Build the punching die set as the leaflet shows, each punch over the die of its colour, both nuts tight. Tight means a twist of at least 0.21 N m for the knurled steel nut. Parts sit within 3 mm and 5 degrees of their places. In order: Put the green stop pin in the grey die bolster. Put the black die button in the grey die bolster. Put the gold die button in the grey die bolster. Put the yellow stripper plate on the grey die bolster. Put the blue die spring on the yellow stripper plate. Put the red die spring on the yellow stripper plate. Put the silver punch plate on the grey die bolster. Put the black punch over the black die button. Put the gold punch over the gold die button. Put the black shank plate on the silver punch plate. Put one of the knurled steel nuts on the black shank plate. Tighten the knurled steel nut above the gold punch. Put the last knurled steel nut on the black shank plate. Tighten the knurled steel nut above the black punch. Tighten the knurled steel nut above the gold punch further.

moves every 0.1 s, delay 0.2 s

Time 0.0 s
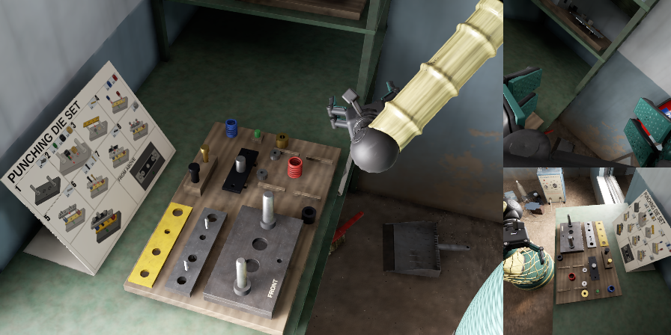C546 R558698496508527596595469501112e641617492

hold
R499501500
R496504502497500498500
R491510506492500496500e498503505
R485517511488499494500e496505507
R479523515483498492500e495507509
R474529517479497491500e494510513
R469532519476495492500e493512516
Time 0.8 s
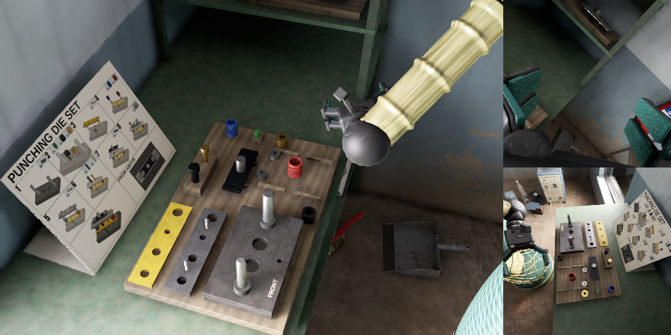C546 R554702499509537593593464505112e640618493

R465534522474493494500e493514517
R461535524473492496500e493515518
R459534526474490499500e493517519
R458530528475489502500e494517520
R458525531478489506500e496517519
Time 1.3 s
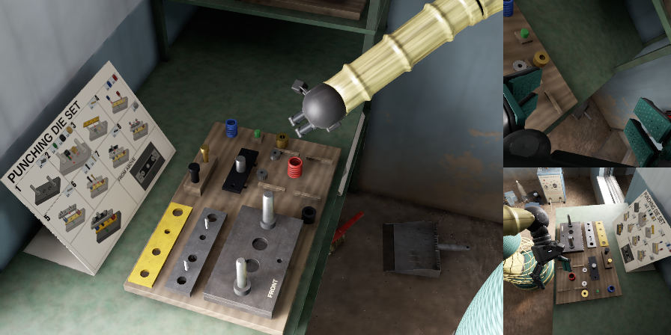C546 R536720510510572569586459531112e634624501

R459521533481489509500e496517518
R462516534485490510500e497516516
R466511534489491511500e498514514
R473508531492493510500e499512512
R479505526495494509500e500510509
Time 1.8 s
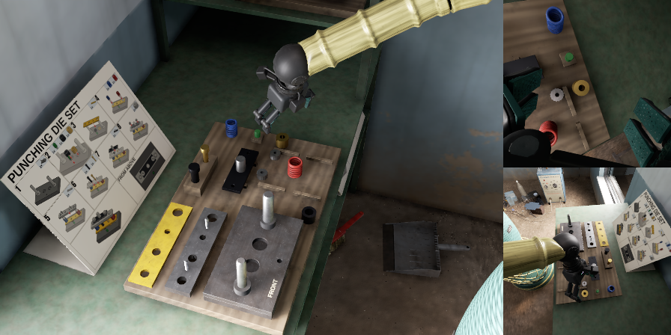C546 R514734528492593537580484558112e630633510

R485503519498496507500e501507506
R492501511499498504500e501503503
hold
hold
R500499499
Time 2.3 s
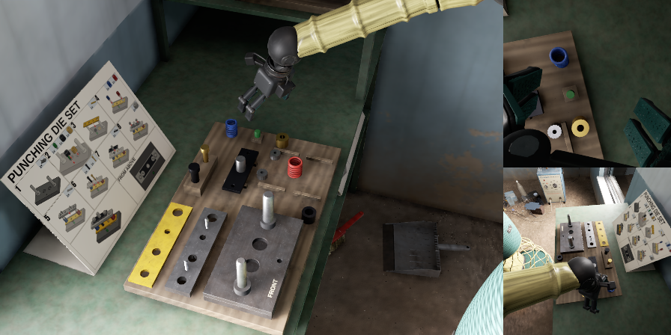C546 R504737540477594527575499566112e629637514

hold
R499501499500500501460
R495508497500500501460
R491516495500500500460
R487522494501500500460
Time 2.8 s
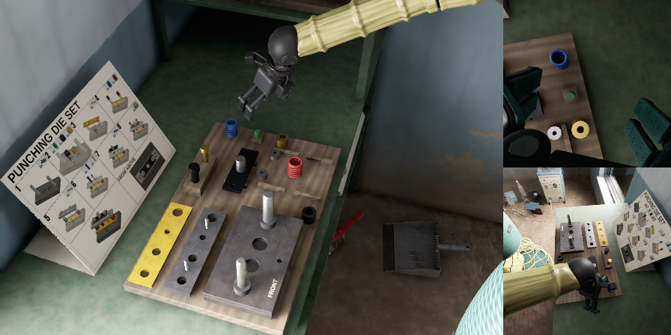C546 R503737540476593527575500566111e629637515

R488524494501500500460
R493522496500500500500
R498520498
R500518499e494507504
R500515499e495506504
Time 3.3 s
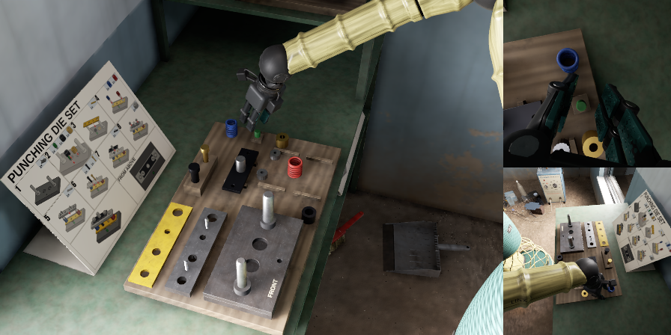C546 R498748538477593527575500566034e619639514

R500508499
R500502499
hold
R500500500500500500473
R500500500
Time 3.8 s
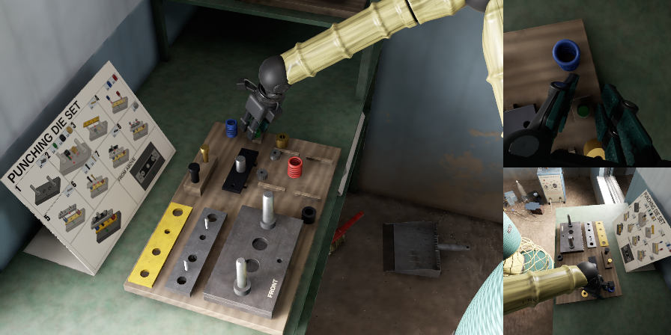C546 R498755538476593527575500566034e617641515

hold
hold
R500497499
R500488499
R500476499
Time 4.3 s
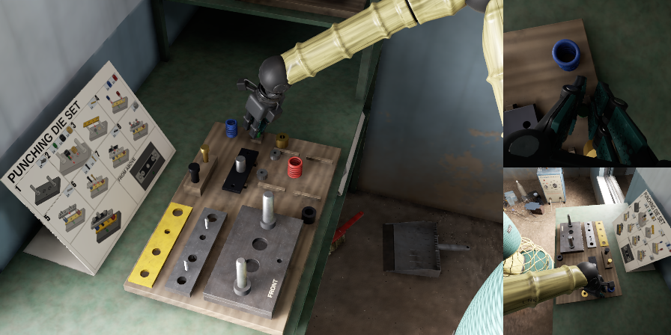C546 R498755538476593527575500566014e617641515

R500462499
R500452499e517491495
R500447496e518490494
R501448491500499500500e516487491
R502455477500498500500e513484487
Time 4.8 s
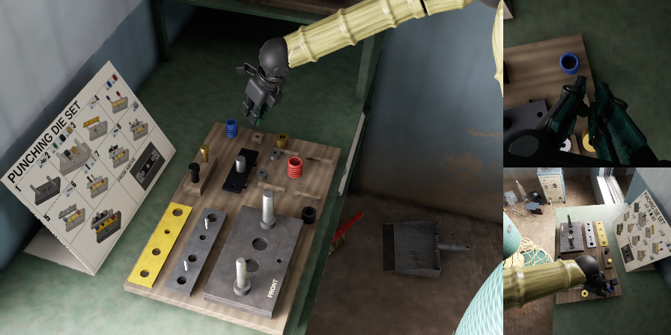C546 R498739538476593527575500566014e622637513

R503465462500497499500e510483485
R504480452501497499500e506483483
R505492446500497500500
R505498445500496500500
R505500445499496500500
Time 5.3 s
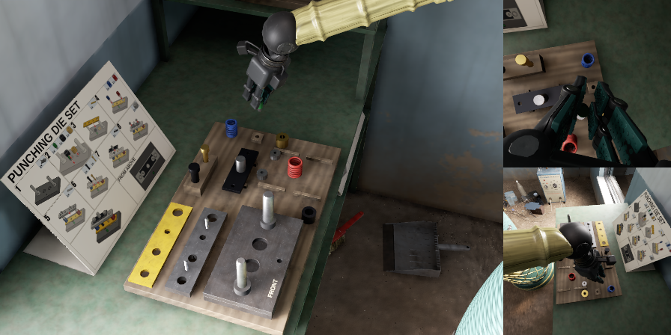C546 R499718523475593527572500569014e629629506

R505500444499496500500e499488484
R505500444499496499500e498488483
R505500445499496499500e496487482
R505499445500496500500e495487481
R505499444500496500500
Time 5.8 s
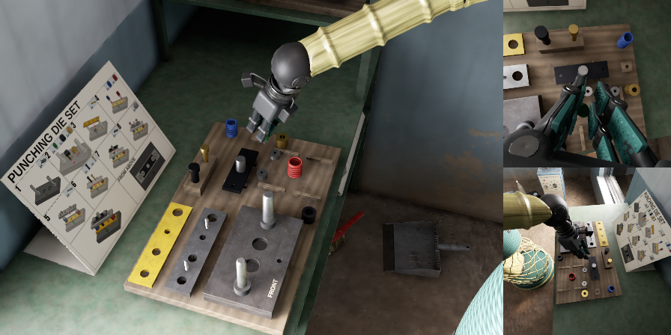C546 R502718493473593525567500574014e629620495

R506500444499496500500
R505500444499496500500
R505500445499496500500e490495489
R505502444499496500500e485508509
R505508447499496500500e477517521
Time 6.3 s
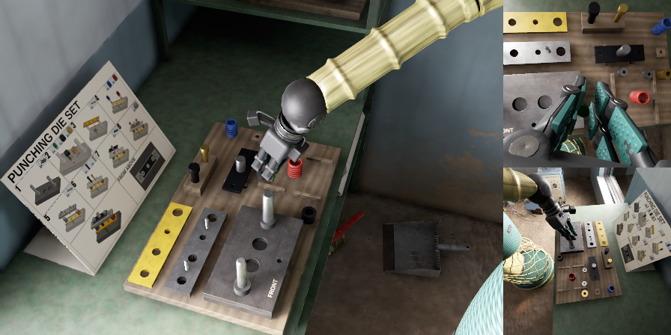C546 R505718463472593523562499579014e626612483

R504521454499496500500e471515515
R503533462499497500500e468507498
R501544475499498500500
R500549488
R501543497
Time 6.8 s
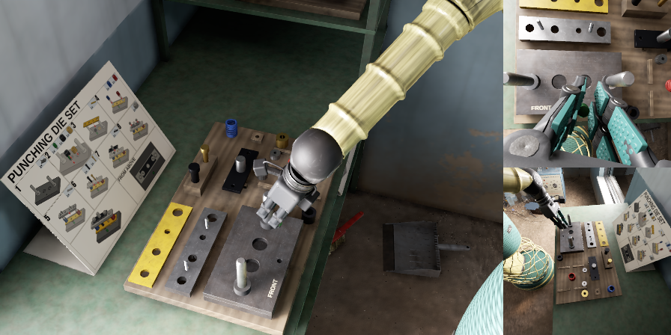C546 R508726436470593521557499582014e614616485

R501531500
R501516499
hold
hold
hold
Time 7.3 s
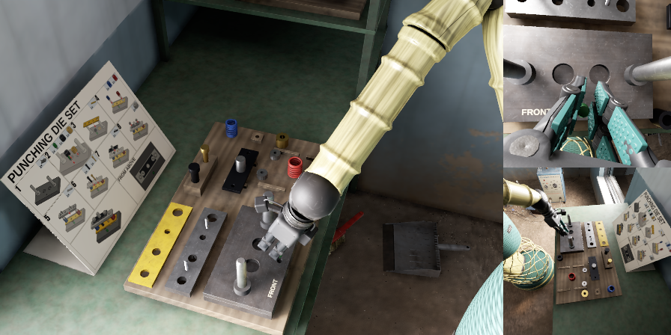C546 R508745433470593520556500583014e601617480

hold
R501503500
R502506499e496503503
R502506499e496503502
R501505500e497501500
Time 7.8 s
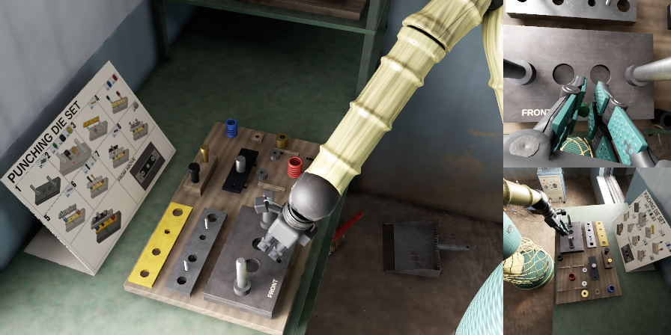C546 R508746433470593520556500583014e601617480

R500504500e497501499
R500504499e497501499
R500503500e497501499
Re499500500
R500500500
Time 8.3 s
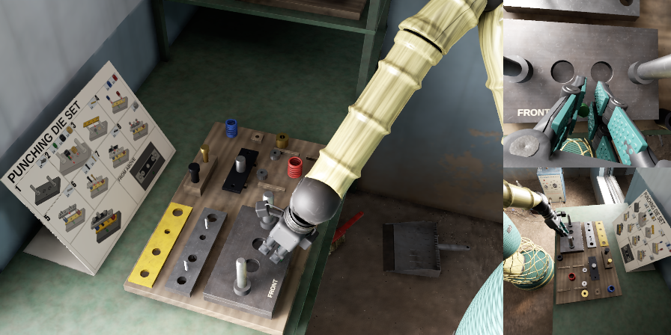C546 R509748433470593520556500583014e599618480

hold
hold
R500504500
R500507500500500500511
R499505499
hold
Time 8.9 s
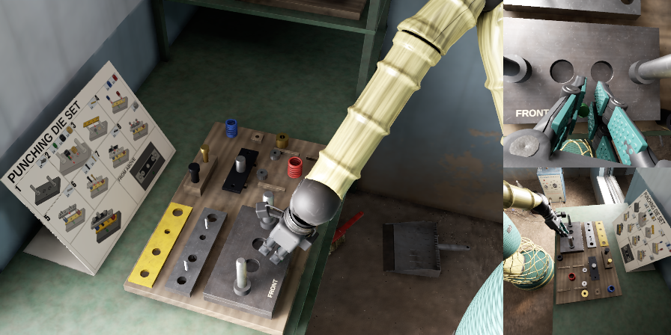C546 R509749433470593520556500583014e599618480

R500501500
R500501500
hold
hold
hold
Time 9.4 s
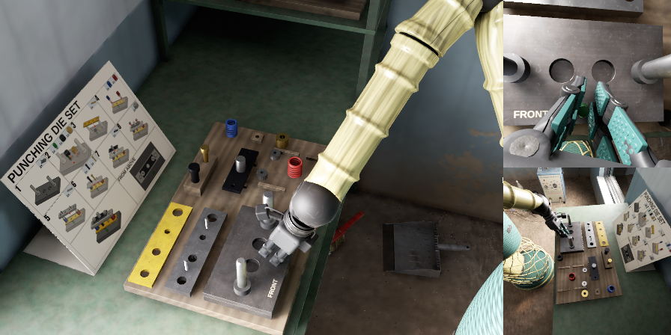C546 R509751433470593520556500583021e598618479

R500497500
R500486500
R500472499
R501459499
R501452501499502500522e530497511
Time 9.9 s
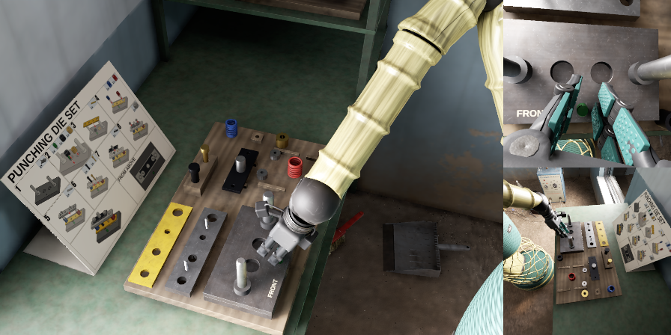C546 R509747433470593520556500583025e599618480

R504458507498508499500e528499512
R507469513496514498500e524499508
R508481515495517498500
R510491515495517498500
R510496516495518498500e508506514
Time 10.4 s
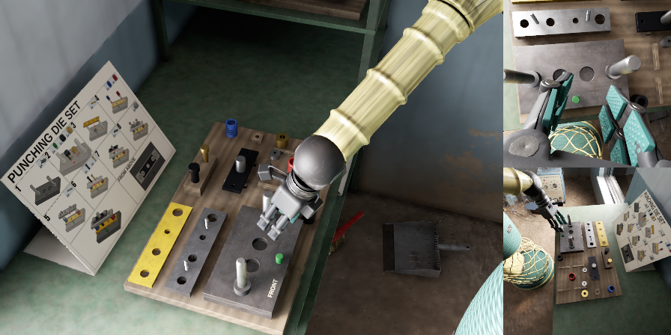C546 R511726437474594520567503574047e615616485

R510499516495518498500e505513522
R509501516495517498500e505510517
R510501515495517498500e508505509
R510500514496518498500e509502505
R510501515496518498500e509503506
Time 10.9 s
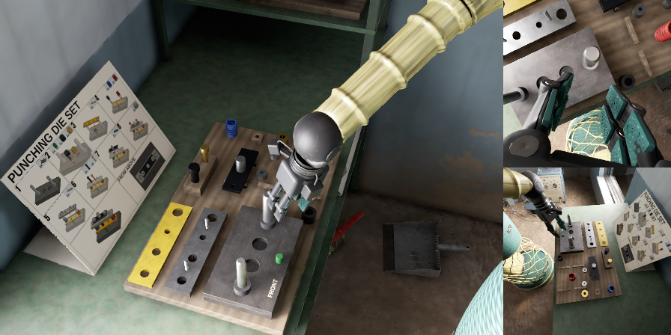C546 R516725446483597517588506548048e620619492

R510501515495517498500e509509514
R510502516495517498500e508515522
R510503516495517498500e508513518
R509504515495518497500e509508511
R509505514495518498500
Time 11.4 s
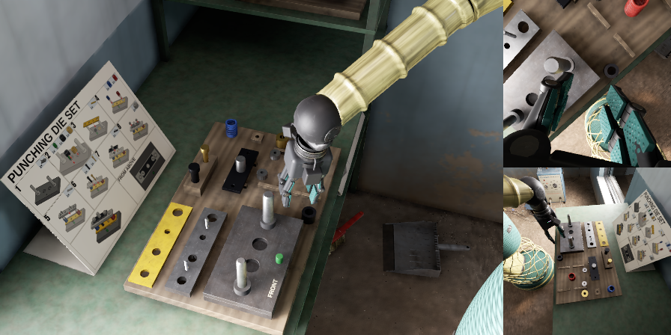C546 R522725454492599512599506516047e626623499

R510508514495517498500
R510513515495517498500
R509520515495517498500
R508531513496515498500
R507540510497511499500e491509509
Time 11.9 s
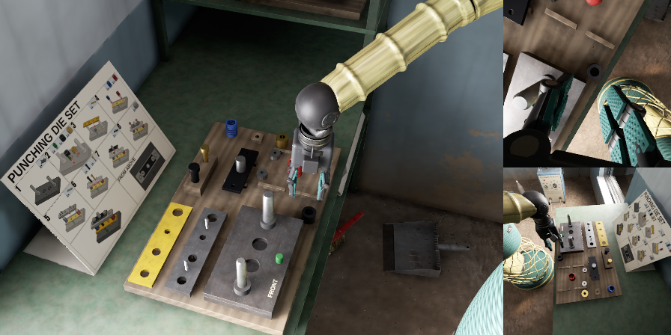C546 R527731463498600504598502481047e631627504

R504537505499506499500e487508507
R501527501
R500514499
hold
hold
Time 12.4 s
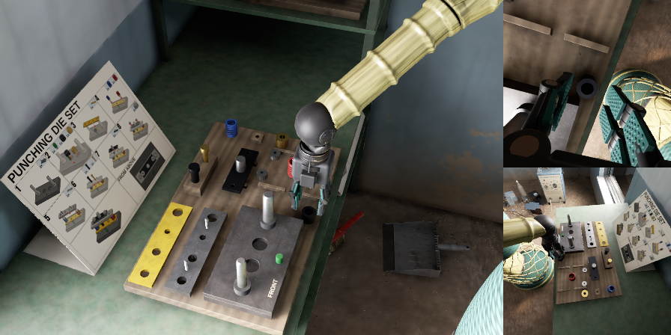C546 R530748466501600501595499468048e626631508

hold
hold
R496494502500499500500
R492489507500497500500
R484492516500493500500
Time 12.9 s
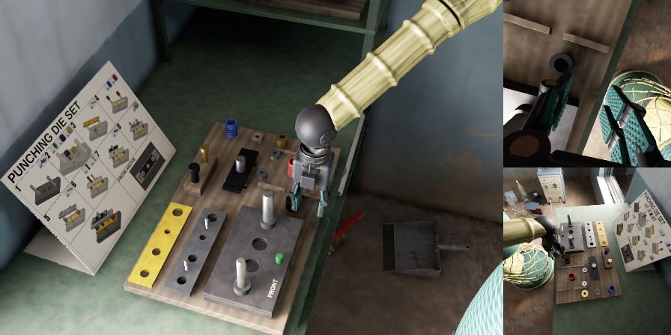C546 R530748467501600501595500468048e626631508

R479498522500491500500
R483506518500493500500
R491510510500496501500
R497507503
hold
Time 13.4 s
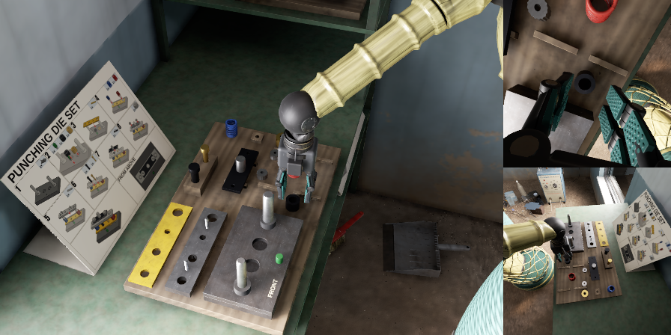C546 R522747475501600500598499480048e624635511

hold
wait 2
R499509500e494505503
R499519501
R499522502500500499500
R500517501
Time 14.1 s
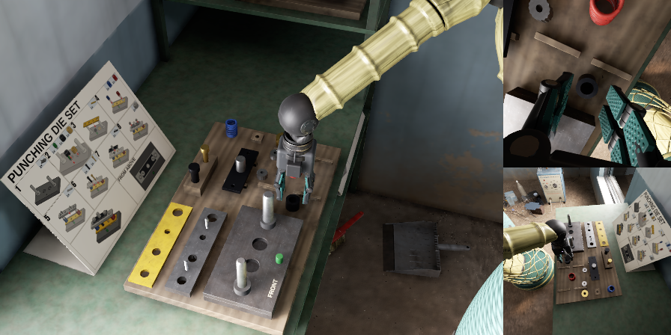C546 R521749475500600500598500480047e622636513

R500508499
hold
R500500500
R500500500500500500471
hold
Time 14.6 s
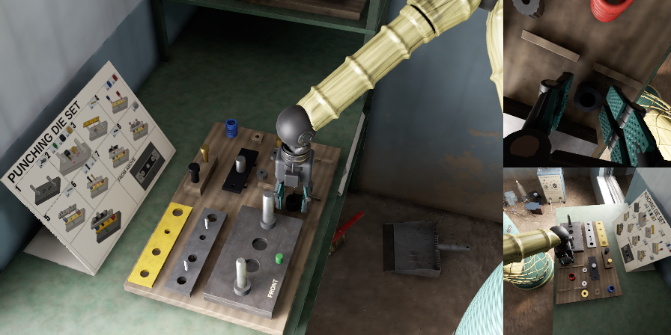C546 R521757476501600500598499480048e618638513

hold
hold
R500497500
R500486500
R500472499
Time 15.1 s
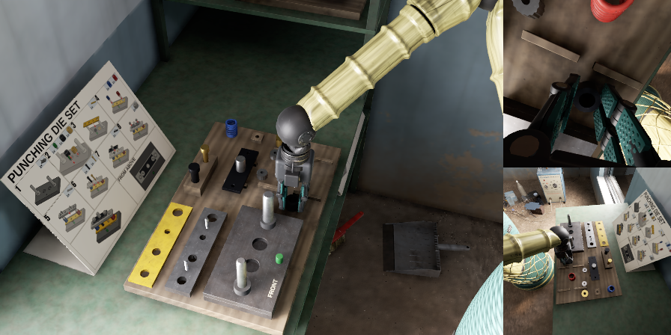C546 R521757476501600500598499480031e618638513

R500458498e519492497
R499449499e522491496
R498446497500499500500e519489493
R496447492500498500500e513488490
R490454481501496499500e499486486
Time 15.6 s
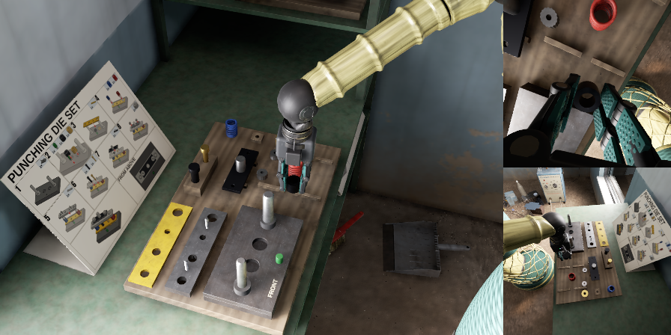C546 R521737476500600500598500480031e626635512

R484464470501493499500
R478480460500490500500
R476492454500489500500
R475500452500489500500
R474503452499489500500e461496481
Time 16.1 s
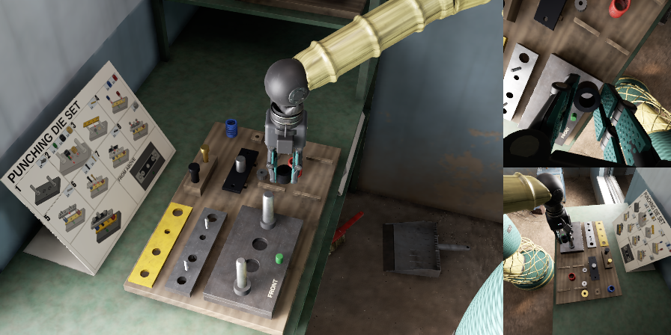C546 R513718461500600501600500493031e623628504

R475506452499489500500e460500482
R476512455499489501500
R479524461499490501500
R484536469499492501500
R490546482
